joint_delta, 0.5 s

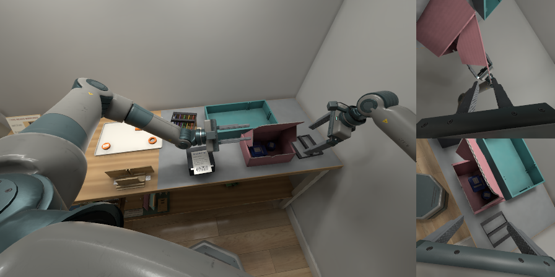R joints 62 39 -63 87 -105 79 -46, 704 -218 160, 15 29 -95, 99 -8 13, 128. L joints 71 43 -121 100 -113 -47 141, 590 41 221, 36 -92 15, 71 38 59, 40. Torso joints 811. Base. Head 21 51. Camera 128 27 730, 58 23 -78, 36 -93 0

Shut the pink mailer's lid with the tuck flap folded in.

R605390413352494652326501 L498501503503507504492500 B500500500 E499500
